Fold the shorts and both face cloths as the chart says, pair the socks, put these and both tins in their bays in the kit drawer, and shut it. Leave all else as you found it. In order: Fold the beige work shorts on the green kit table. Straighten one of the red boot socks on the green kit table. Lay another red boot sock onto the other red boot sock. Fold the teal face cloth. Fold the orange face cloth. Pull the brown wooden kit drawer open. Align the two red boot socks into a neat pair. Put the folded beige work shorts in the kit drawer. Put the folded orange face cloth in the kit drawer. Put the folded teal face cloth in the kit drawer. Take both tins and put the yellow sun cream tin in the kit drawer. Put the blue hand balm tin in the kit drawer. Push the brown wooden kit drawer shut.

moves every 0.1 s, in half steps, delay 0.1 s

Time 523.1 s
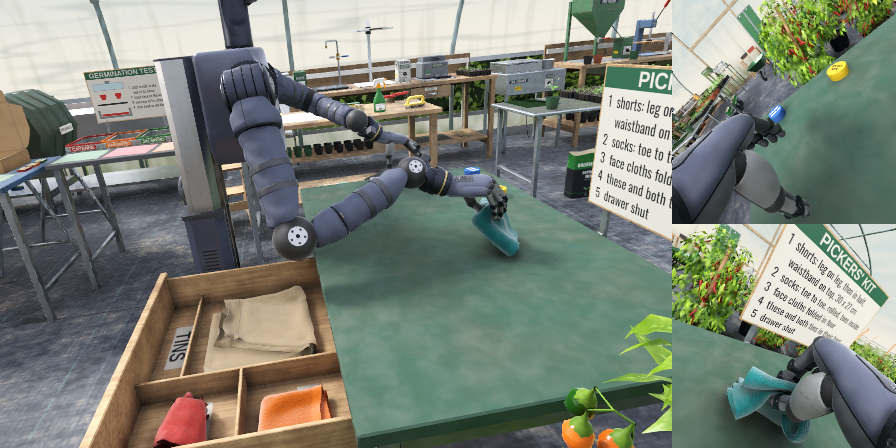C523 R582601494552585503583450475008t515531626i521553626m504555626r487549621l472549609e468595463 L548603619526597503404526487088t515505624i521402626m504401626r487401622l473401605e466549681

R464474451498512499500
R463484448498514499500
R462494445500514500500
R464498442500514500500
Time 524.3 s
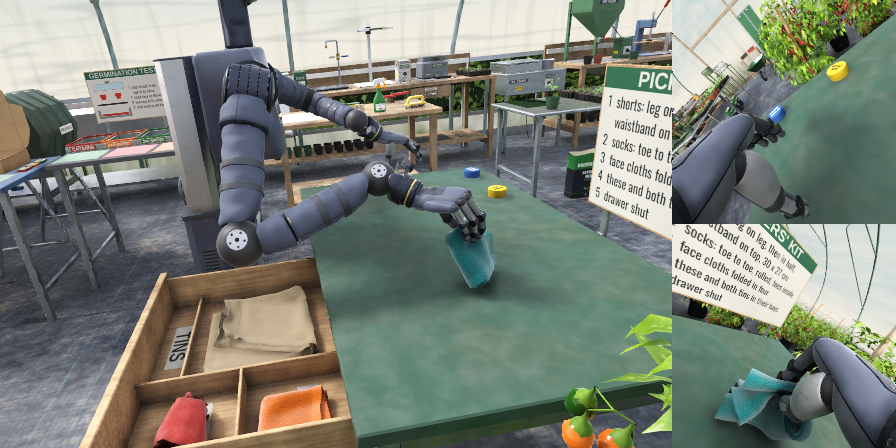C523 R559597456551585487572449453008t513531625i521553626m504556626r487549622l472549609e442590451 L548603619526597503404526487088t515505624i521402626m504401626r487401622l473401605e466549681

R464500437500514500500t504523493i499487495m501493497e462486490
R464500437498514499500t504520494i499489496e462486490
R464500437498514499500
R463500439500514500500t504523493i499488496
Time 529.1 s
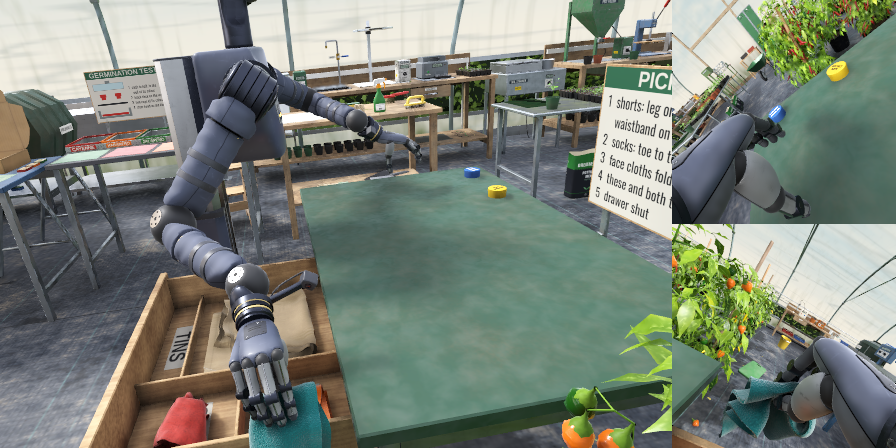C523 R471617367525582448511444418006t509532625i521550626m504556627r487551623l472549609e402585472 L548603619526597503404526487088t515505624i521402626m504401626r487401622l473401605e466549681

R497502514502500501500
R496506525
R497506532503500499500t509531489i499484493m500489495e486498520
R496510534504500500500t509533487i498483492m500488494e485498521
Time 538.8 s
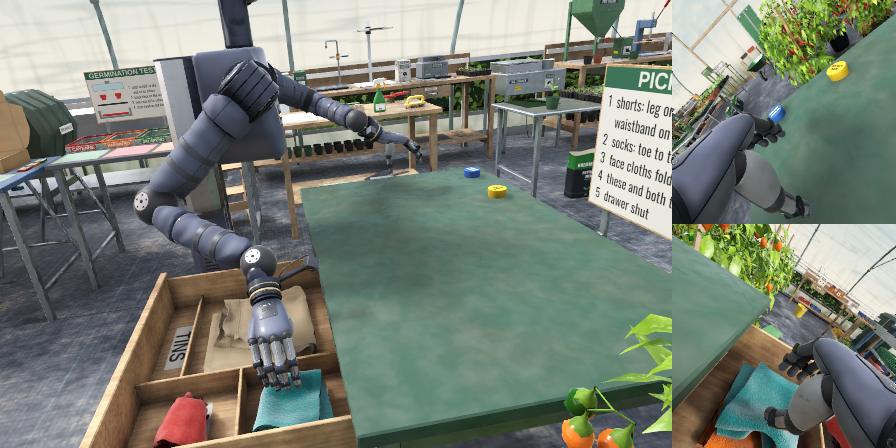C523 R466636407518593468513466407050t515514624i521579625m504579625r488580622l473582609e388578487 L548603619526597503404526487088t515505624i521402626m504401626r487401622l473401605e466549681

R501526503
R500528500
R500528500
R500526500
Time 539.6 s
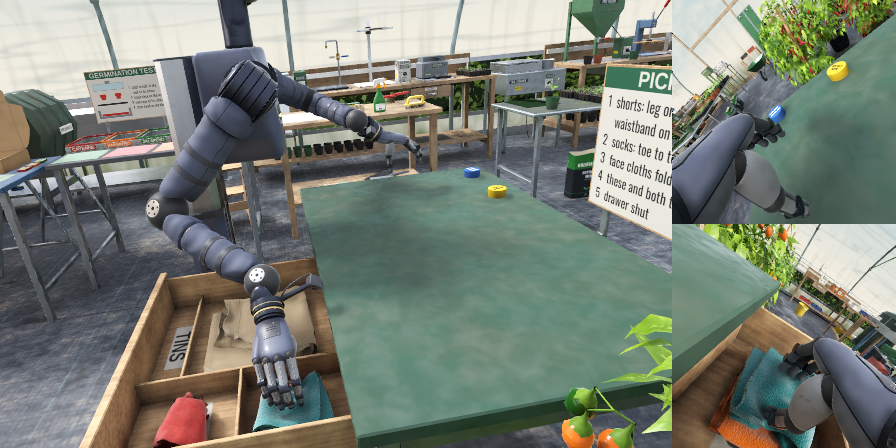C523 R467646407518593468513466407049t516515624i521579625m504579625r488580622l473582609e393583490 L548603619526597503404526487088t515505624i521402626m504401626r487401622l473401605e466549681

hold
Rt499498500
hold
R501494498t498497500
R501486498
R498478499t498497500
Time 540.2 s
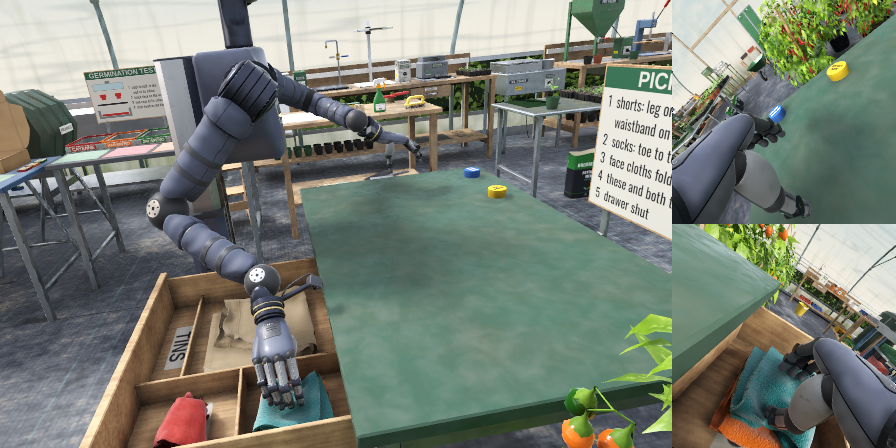C523 R467646407518593469513466407048t515516624i521579625m504579625r488580622l473582609e393583490 L548603619526597503404526487088t515505624i521402626m504401626r487401622l473401605e466549681

R498470499e484484487
R500462500501500498500
R502460501t501500500
R501458498503498499500t501501500
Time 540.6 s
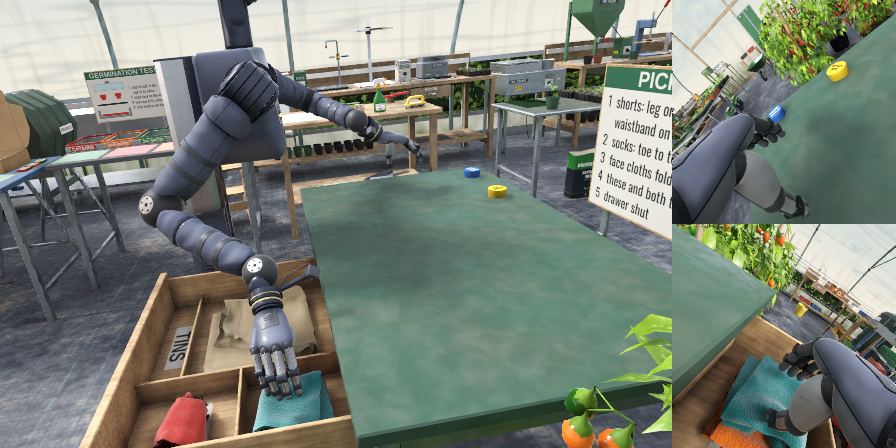C523 R466639407518593469513466407051t514513624i521579625m504579625r488580622l473582609e390580488 L548603619526597503404526487088t515505624i521402626m504401626r487401622l473401605e466550681

R502460496504496500500
R502464496503496499500
R502466496503496499500
R502472496503496499500e487474478
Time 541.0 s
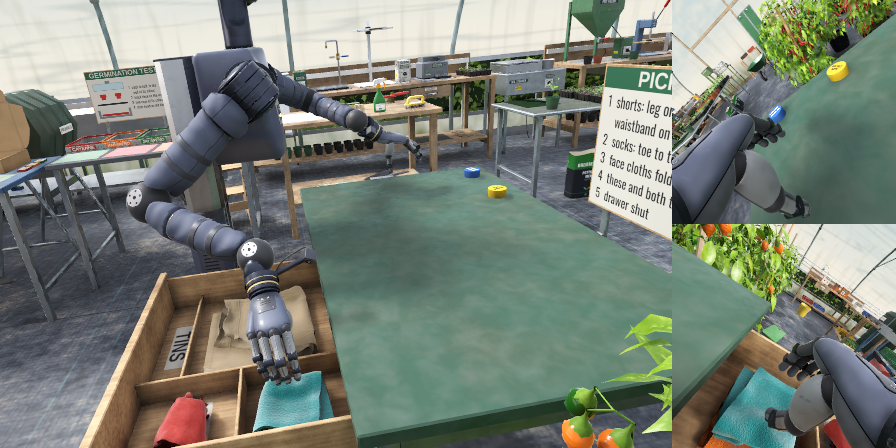C523 R467631407520594471514468406050t514514624i521579625m504579625r488580622l473582609e386574484 L548603619526597503404526487088t515505624i521402626m504401626r487401622l473401605e466550681

R501482498e489480481
R500492500e496492491
R500498500e498498499
hold
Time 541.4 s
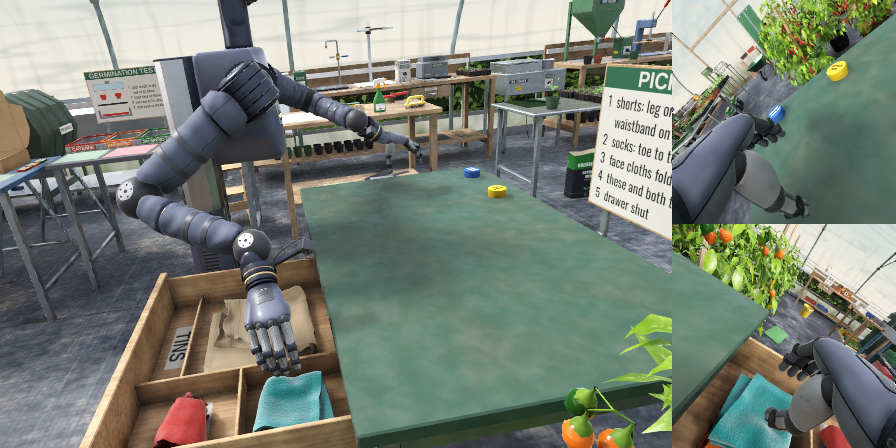C523 R467627406520594473516469406050t515514624i521579625m504579625r488580622l473582609e384570480 L547603619526597503404526487088t515505624i521402626m504401626r487401622l473401605e466550681

hold
R509488500502496501500t500496500i500505500m500505500r500504500l500504500 L504500502t500495500i500503500m500504500r500503500l500503501
R520472501504492502500t500488500i500513500m500513500r500513500l500508500 L508498502i500504500r500504500l500504502
R530456504504490502500t500487500i500513500m500513500r500513500l500509499 L513496502i500504500m500504500r500504500l500502501
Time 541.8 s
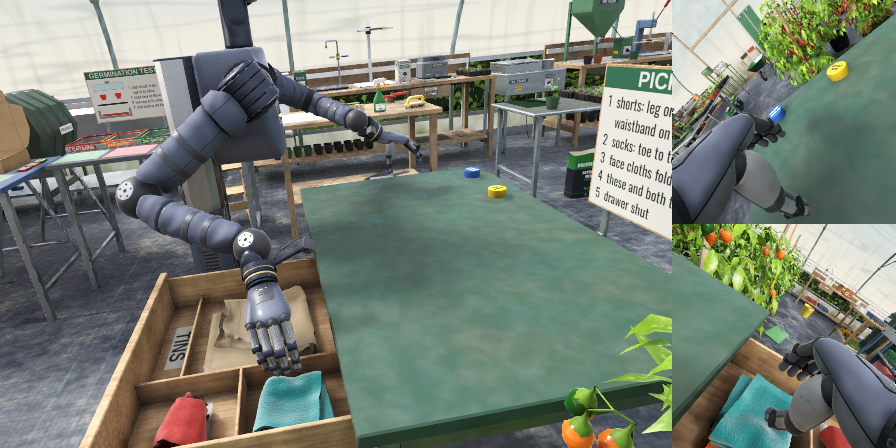C523 R468625406521594473517470406052t515513624i521580625m504580625r488581622l473583609e383570479 L548603619526597503404526487086t515504624i521402626m504402626r487402622l473402606e466549681

R539446506505486503500 L516496504501500503500t500497500i500501500m500501500l500501501
R547444510507482504500l500504498 L518496504t500491501i500503501m500502500
R552450513507482504500e514490454 L521496504t499500500i500501500m500501500r500501500
R556464517504482504500e524516470 L520496505t500502500
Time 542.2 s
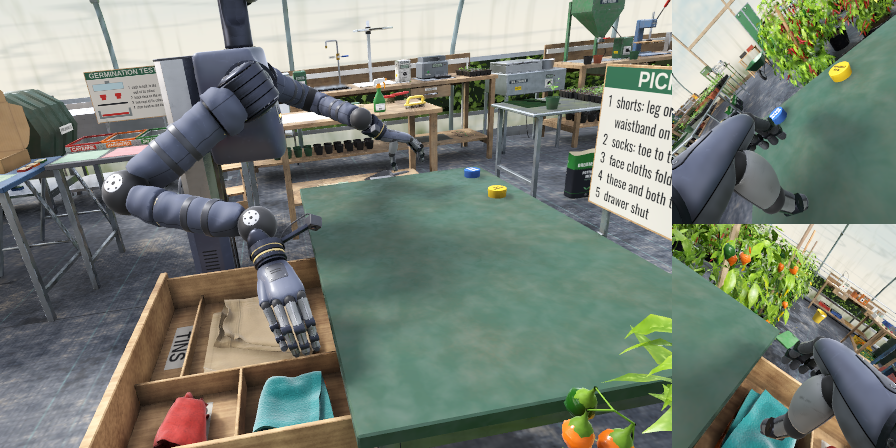C523 R476614408521596479527474407077t514501624i522593625m504593625r488594622l473591609e383563468 L551602620525597503404525487076t515497625i521406626m504406626r487405622l473405607e468549680

R561476522502480505500 L518494504499500502500
R561482526500480504500 L516496504
R563486531500480504500 L516496504
R564488537500478504500 L515496505
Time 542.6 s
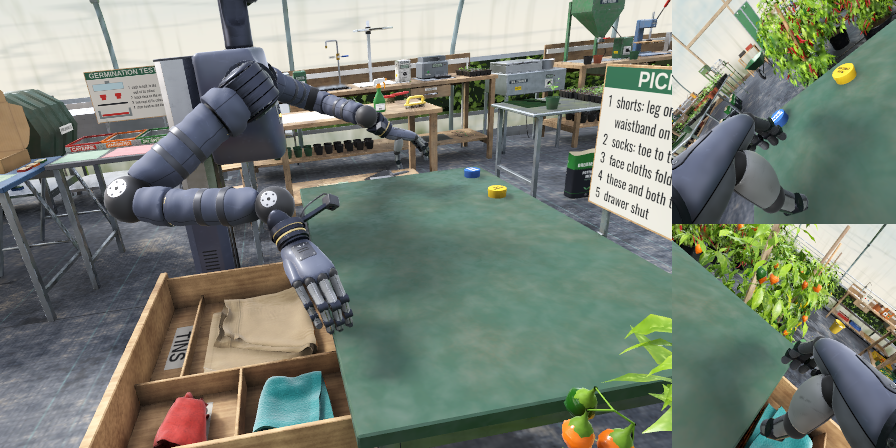C523 R489608413520597484542477412078t514500624i522593625m504593625r488594622l473591608e389565459 L555601621524597503404524487077t515499625i521407626m504407626r488406622l473405607e470549679

R567488540500478504500e544502448 L515496505
R567490545500480504500e551504447 L515496505499500502500
R567490549499480506500 L515496505
R568490552499480506500 L513496504
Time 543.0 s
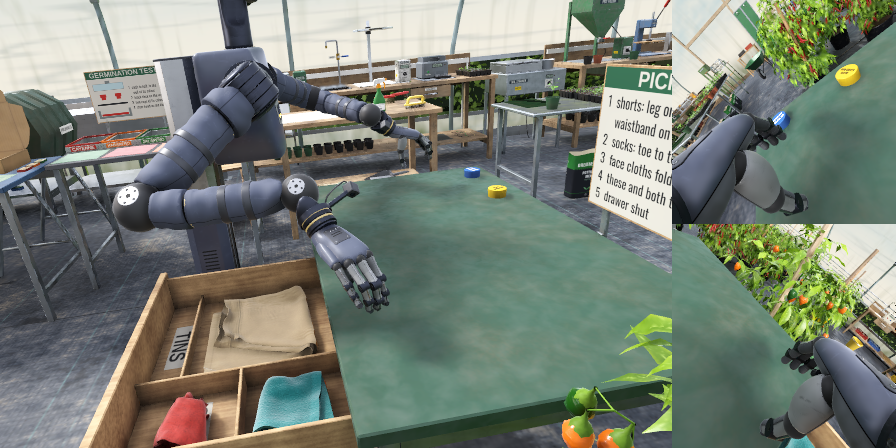C523 R503606422519597487556479420078t514500624i522593625m504593625r488594622l473591608e399566449 L558600622523597503404523487077t515499625i521407626m504407626r488406622l473405607e471548679

R567492554500480504500 L513496504
R568494556500480504500e572506458 L515496505499500502500
R567494558502480505500e577502458 L515496505
R564494559502480505500e580502462 L515496505
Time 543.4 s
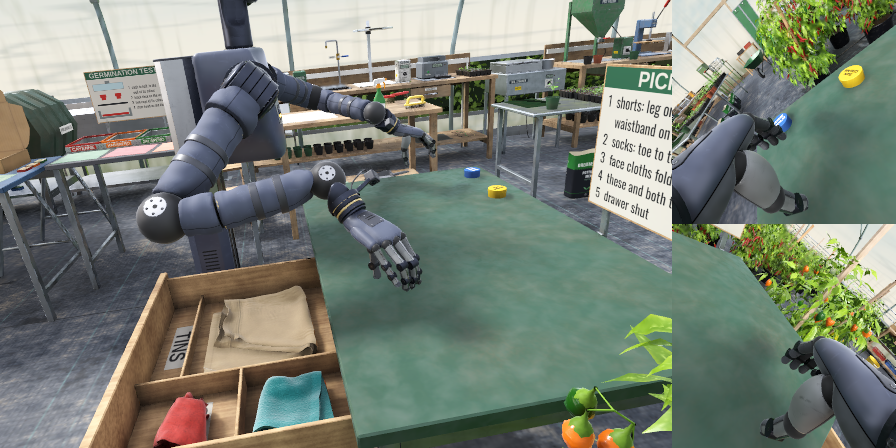C523 R518604434516598489568481430078t514500624i522593625m504593625r488594622l473591608e414569439 L562600623522597503403522487077t515499625i521407626m504407626r488406622l473405607e473547678

R563494561500478504500 L513496504
R561492562500478504500 L513494504499500502500
R556492562502480505500 L515496505
R554492558500480504500 L517496506
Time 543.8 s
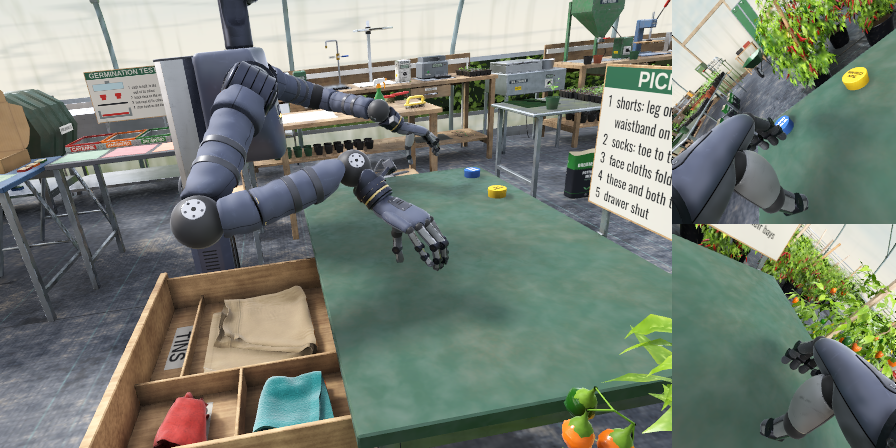C523 R532603448514599492579484441078t514500624i522593625m504593625r488594622l473591608e433569432 L565599624521598502403521487077t515499625i521407626m504407626r488406622l473405607e474547678

R552492557498480504500 L518494504e511490496
R548492560498482504500 L518494504497500501500
R545494563497482501500 L517496506
R544494564497482501500 L517496506499500502500
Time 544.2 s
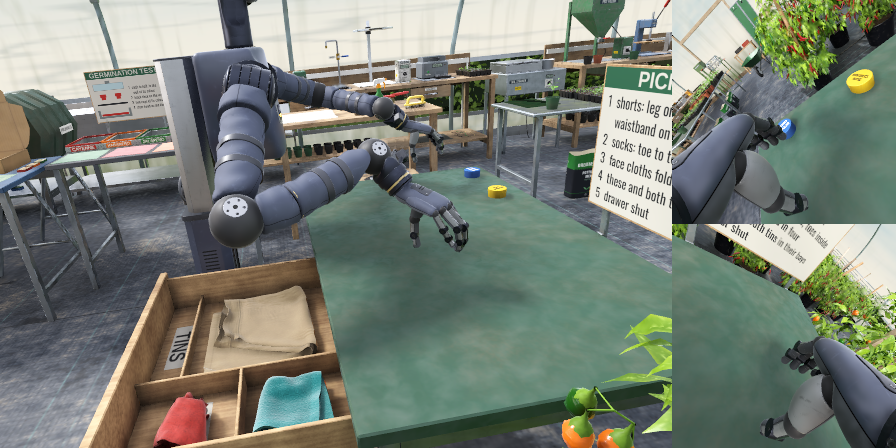C523 R543601461511599492588486454078t514500624i522593625m504593625r488594622l473591608e450570431 L569598625521598501403521487077t515499625i521407626m504407626r488406622l473405607e476545677

R543494566497482501500 L517494506499500502500
R542494568496482503500 L519494507499500502500
R539494569495482502500 L520494505
R538494571496482500500 L520494505499500502500
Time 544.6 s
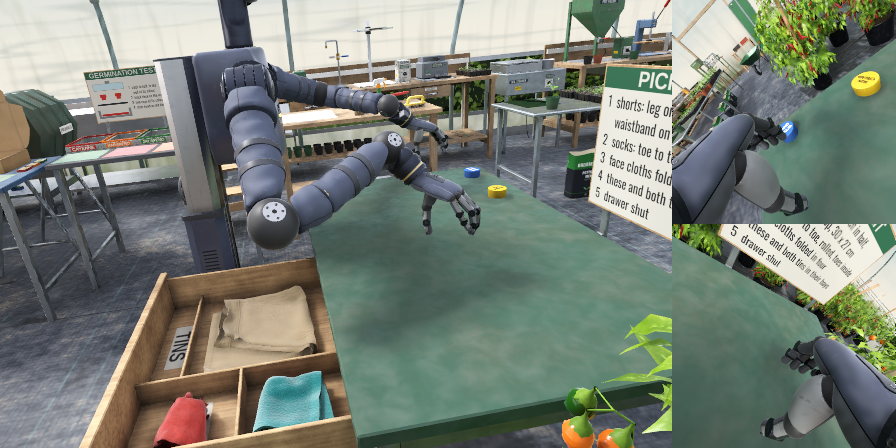C523 R553600475511599490593487467078t514500624i522593625m504593625r488594622l473591608e465575437 L573597627519598500403519487077t515499625i521407626m504407626r488406622l473405607e478545676

R538496571497482501500 L519494507
R538494572497482501500 L519494507497500501500
R537494574497482501500 L519494507
R535496573497482501500 L520494505499500502500
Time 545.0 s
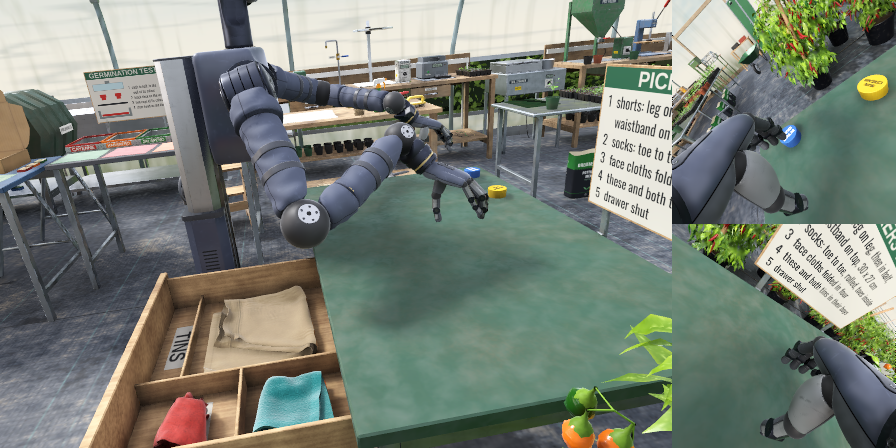C523 R561599491511599489597487480078t514500624i522593625m504593625r488594622l473591608e478580447 L577595628518598499403518486077t515499625i521407626m504407626r488406622l473405607e480544675

R535496573495482502500e554504545 L520494505
R535494573495482502500 L521494508499500502500
R537494574497482501500 L521494508
R537494574497482501500 L521492506499502502500
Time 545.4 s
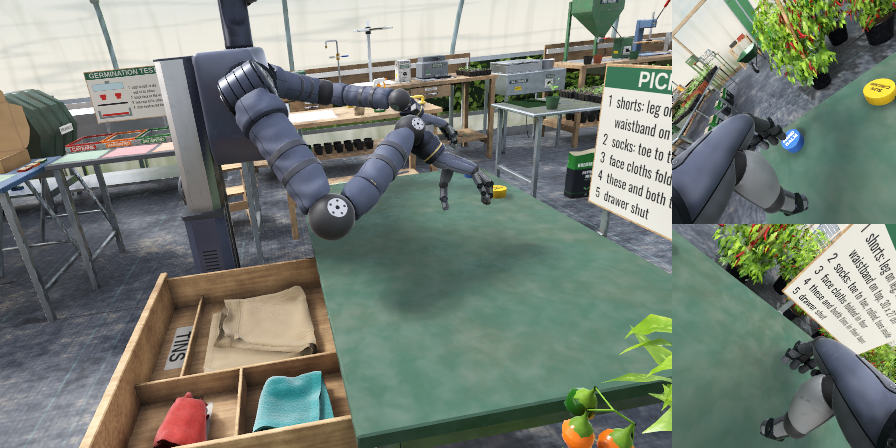C523 R569598507511598486599488494078t514500624i522593625m504593625r488594622l473591608e490582458 L581594629517599499402516486077t515499625i521407626m504407626r488406622l473405607e483543673

R535494573497482501500 L521492506
R536492572497482501500 L521492506499500502500
R537492570497482501500 L521492506
R538492571496484500500 L523492507497500501500
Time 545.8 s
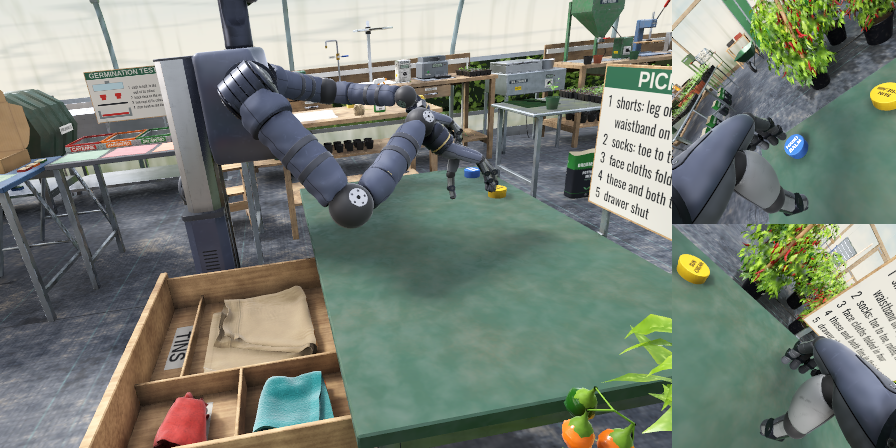C523 R577597524512598485599489509078t514500624i522593625m504593625r488594622l473591608e500581470 L586593631515599498402515487077t515499625i521407626m504407626r488406622l473405607e486543671

R538492571496486500500 L522494509e513486493
R539490569496486498500 L523492507499500502500e517488488
R539488569496488498500 L523490507e515494487
R539488569496488498500 L525492508
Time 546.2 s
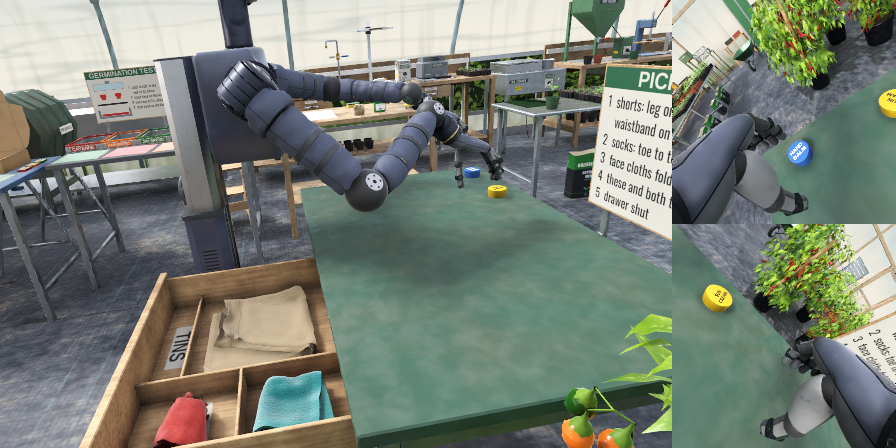C523 R586595539514598483597490520078t514500624i522593625m504593625r488594622l473591608e508577483 L591591633514599496402514487077t515499625i521407626m504407626r488406622l473405607e489540669

R540486567496488498500 L525492508497500501500
R538486566496488498500 L525490508
R538484568499488497500 L527490509
R539484569499488497500 L528490507500500500500
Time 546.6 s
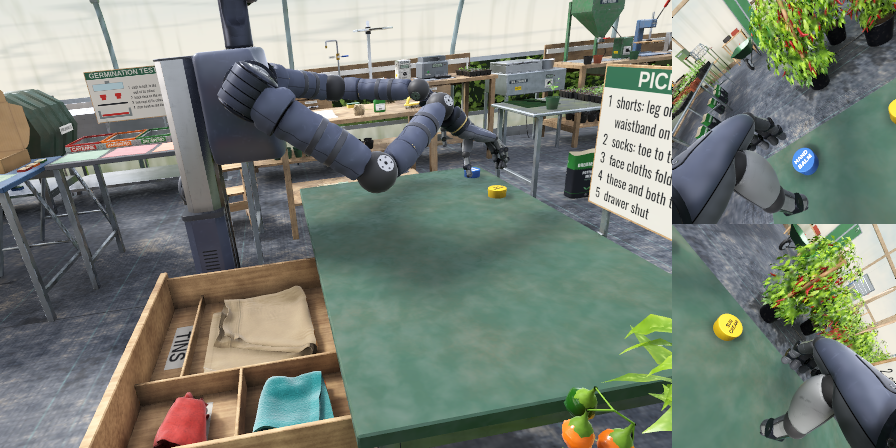C523 R595592554516597481595490529078t514500624i522593625m504593625r488594622l473591608e515571496 L597589634513599495402512486077t515499625i521407626m504407626r488406622l473405607e492540666

R540484567496488498500 L527490509499500502500
R540484567496488498500 L527490509
R538484566496488498500e521440560 L529488510
R536484563497490496500e523428552 L528488507497500501500
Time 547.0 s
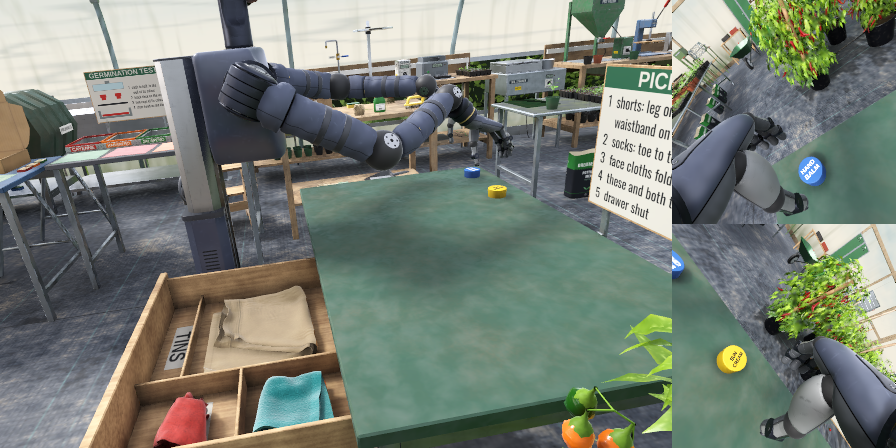C523 R604589569518596481592490538078t514500624i522593625m504593625r488594622l473591608e520561511 L603587636512599494402511486077t515499625i521407626m504407626r488406622l473405607e496539662

R535484555497490496500e517426551 L524490505
R526488542498492499500e508440547 L518494504
R517490529e502456537 L513494504
R509494513501498498500e503476517
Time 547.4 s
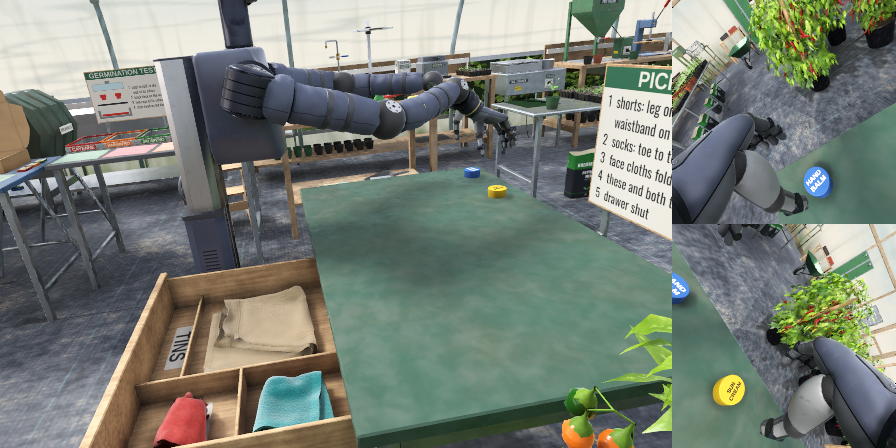C523 R611586582521596480589491545078t514500624i522593625m504593625r488594622l473591608e524546523 L608585638512599493402511486077t515499625i521407626m504407626r488406622l473405607e500538657

Re502494501
R501500498
hold
hold
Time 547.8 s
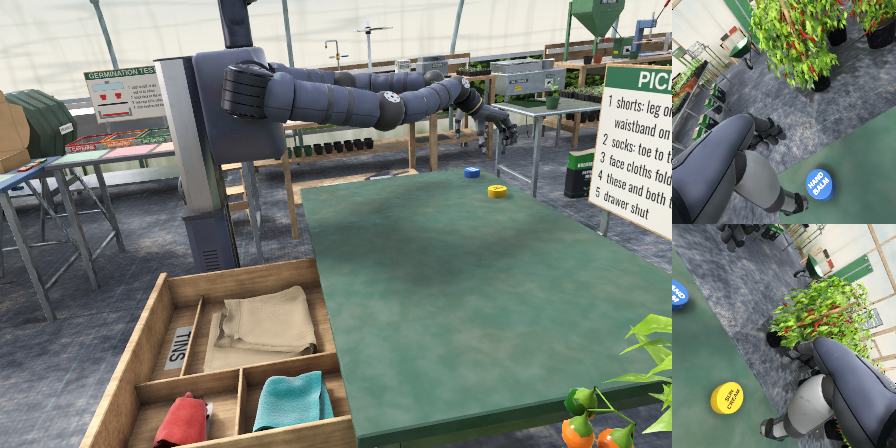C523 R612585583522596480588490546078t514500624i522593625m504593625r488594622l473591608e524543525 L609585638512599493402511486077t515499625i521407626m504407626r488406622l473405607e501537656

L500502500
R500508500e500510500 L500508500e500506500
R500522500e500524500 L500522500e500520500
R500538500e500538500 L500536500e500536500
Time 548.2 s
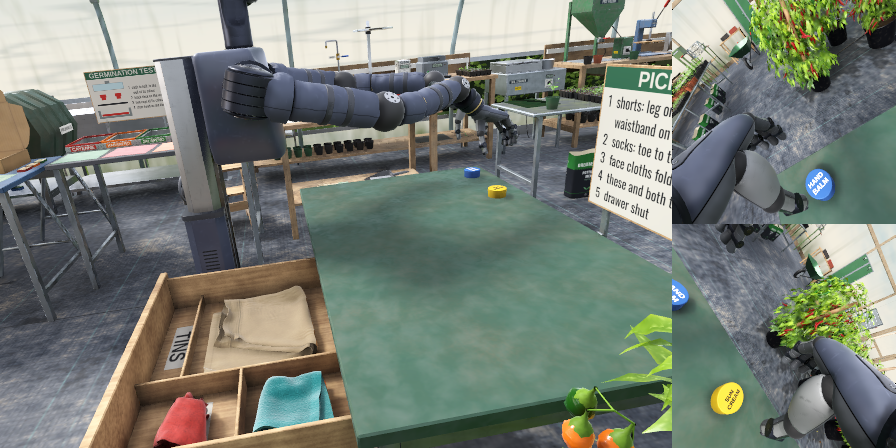C523 R612586584522596480588490546078t514500624i522593625m504593625r488594622l473591608e524544525 L609586638512599493402511486077t515499625i521407626m504407626r488406622l473405607e501538656

R500548500e499546502 L500550500e501546498
R500554500e497546501 L500554500e501548498
R500546500e499542502 L500546500e501542498
R500540500e500540500 L500538500e500540500
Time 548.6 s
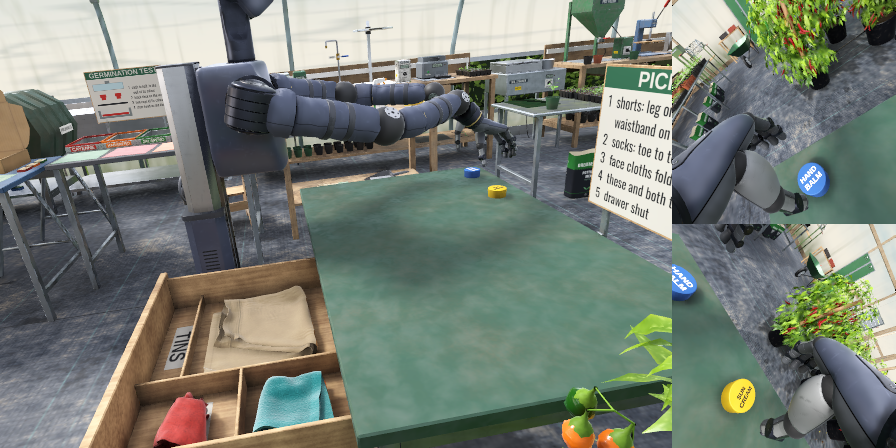C523 R613596584522596480588490546078t514500624i522593625m504593625r488594622l473591608e524553525 L609596638512599493402511486077t515499625i521407626m504407626r488406622l473405607e501547656

R498538499e500542500 L498538499e500540500
R500534500e501538498 L500536500e500538500
R500538500e501538498 L500536500e500538500
R501536498e501538498 L501534498e500538500
